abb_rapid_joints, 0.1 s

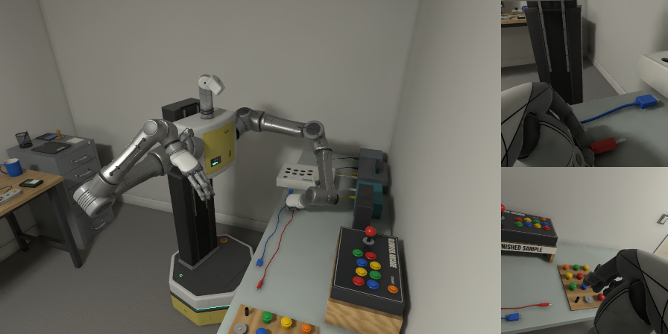R joints 4 84 49 132 -92 101 -121, 381 -382 333, 18 18 -97, 94 -33 12, 104, tips 9 -10 133, 25 112 135, 7 113 135, -11 113 131. L joints 87 30 -113 72 -49 95 74, 481 134 3, -16 52 -84, 96 29 0, 0, tips 18 -41 121, 20 -58 123, 7 -47 72, -11 -44 64. Torso joints 643. Base. Camera 1080 -1024 904, -53 71 -47, 80 60 -1
T_ROB_R: MoveAbsJ [3.7,83.7,48.9,131.6,-92.3,100.7,-121.0], vmax, fine, tool0;
T_ROB_R: g_MoveTo 103.7;
T_ROB_R: Set_thumb [8.8,-10.0,133.1];
T_ROB_R: Set_index [24.9,112.3,134.9];
T_ROB_R: Set_middle [6.5,112.7,135.3];
T_ROB_R: Set_ring [-11.4,113.1,131.3];
T_ROB_L: MoveAbsJ [87.3,29.6,-112.6,71.7,-49.3,94.6,74.0], vmax, fine, tool0;
T_ROB_L: g_MoveTo 0.0;
T_ROB_L: Set_thumb [18.2,-40.9,121.3];
T_ROB_L: Set_index [20.1,-58.0,123.0];
T_ROB_L: Set_middle [7.0,-46.9,72.4];
T_ROB_L: Set_ring [-10.8,-44.3,63.8];
Set_torso [642.8];
Set_base [0.0,0.0,0.0];

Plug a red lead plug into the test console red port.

T_ROB_R: MoveAbsJ [3.6,83.7,48.9,131.6,-92.3,100.7,-121.0], vmax, fine, tool0;
T_ROB_R: Set_thumb [8.8,-9.9,133.1];
T_ROB_L: MoveAbsJ [88.0,30.3,-112.4,72.8,-49.1,95.1,74.3], vmax, fine, tool0;
T_ROB_L: g_MoveTo 0.2;
T_ROB_L: Set_thumb [18.9,-48.4,118.7];
T_ROB_L: Set_index [21.2,-50.1,118.8];
T_ROB_L: Set_middle [6.9,-46.9,69.5];
T_ROB_L: Set_ring [-10.8,-45.3,60.9];
Set_base [0.2,0.1,0.0];
